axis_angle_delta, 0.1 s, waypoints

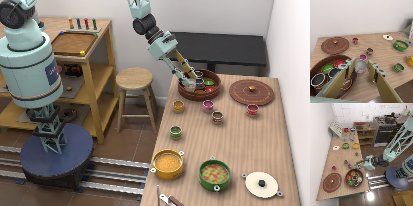R 900 -75 147, 68 -31 -66, -41 -91 0, 51. Camera 1015 -1374 1050, -17 76 -63, 98 19 -4

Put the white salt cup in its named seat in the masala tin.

position: -1.0 5.4 0.3; rotation: 0.23 -0.43 0.87 0.6; gripper: 4.7
